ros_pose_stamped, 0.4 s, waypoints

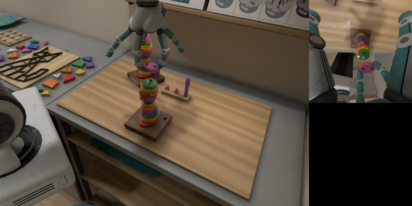R 465 66 253, -6 -13 -99, -40 -91 14, 119, tips 0 -119 127, 111 -36 130, 27 32 147, -26 33 146, -111 -36 130. Base. Camera 157 -409 570, 44 62 -65, 83 -56 3
pose: {position: {x: 0.4649, y: 0.0664, z: 0.2535}, orientation: {x: 0.976, y: -0.204, z: -0.015, w: 0.070}}
gripper: {position: 0.1194}
thumb: {thumb_x: 0.0000, thumb_y: -0.1188, thumb_z: 0.1269}
index: {index_x: 0.1114, index_y: -0.0363, index_z: 0.1295}
middle: {middle_x: 0.0274, middle_y: 0.0322, middle_z: 0.1467}
ring: {ring_x: -0.0257, ring_y: 0.0333, ring_z: 0.1464}
little: {little_x: -0.1110, little_y: -0.0356, little_z: 0.1297}
base: {forward: 0.0000, left: 0.0000, turn_left: 0.000}

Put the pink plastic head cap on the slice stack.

pose: {position: {x: 0.4655, y: 0.0696, z: 0.2288}, orientation: {x: 0.974, y: -0.213, z: -0.007, w: 0.080}}
gripper: {position: 0.1043}
thumb: {thumb_x: 0.0000, thumb_y: -0.1182, thumb_z: 0.1272}
index: {index_x: 0.1112, index_y: -0.0366, index_z: 0.1294}
middle: {middle_x: 0.0191, middle_y: 0.0299, middle_z: 0.1453}
ring: {ring_x: -0.0173, ring_y: 0.0328, ring_z: 0.1449}
little: {little_x: -0.1112, little_y: -0.0366, little_z: 0.1287}
